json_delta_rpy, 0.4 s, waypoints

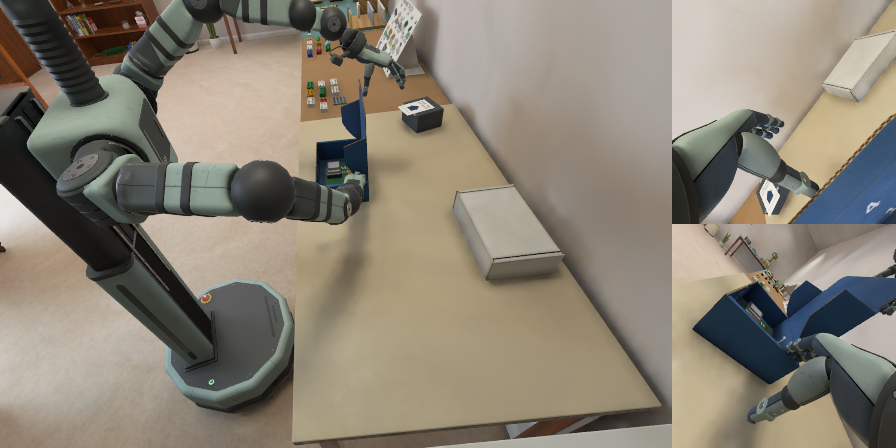R 554 -87 844, 19 33 -93, 46 80 38, 81, tips 13 -11 103, 18 89 104, 3 90 105, -10 90 102. L 700 36 1074, 14 -6 -99, -92 37 -15, 81, tips 13 10 103, 18 -89 104, 3 -89 105, -11 -90 102. Base. Camera 336 -745 1462, 16 67 -72, 94 -32 -9

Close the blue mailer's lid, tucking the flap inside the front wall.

{"right": {"position": {"x": -0.8, "y": 0.6, "z": -1.7}, "rotation": {"roll": -0.3, "pitch": 0.3, "yaw": 0.0}, "thumb": {"thumb_x": 0.1, "thumb_y": 0.0, "thumb_z": 0.0}, "index": {"index_x": 0.2, "index_y": -0.5, "index_z": 0.3}, "middle": {"middle_x": 0.1, "middle_y": -0.9, "middle_z": 0.2}, "ring": {"ring_x": 0.1, "ring_y": -0.7, "ring_z": 0.0}}, "left": {"position": {"x": -54.8, "y": 17.6, "z": -16.1}, "rotation": {"roll": 0.0, "pitch": -0.6, "yaw": 0.0}, "thumb": {"thumb_x": 0.1, "thumb_y": -0.2, "thumb_z": 0.3}, "index": {"index_x": -0.1, "index_y": 0.3, "index_z": 0.7}, "middle": {"middle_x": 0.0, "middle_y": 0.2, "middle_z": 0.0}, "ring": {"ring_x": 0.1, "ring_y": -0.2, "ring_z": 0.0}}, "base": {"forward": -0.1, "left": -0.2, "turn_left": 0.0}}
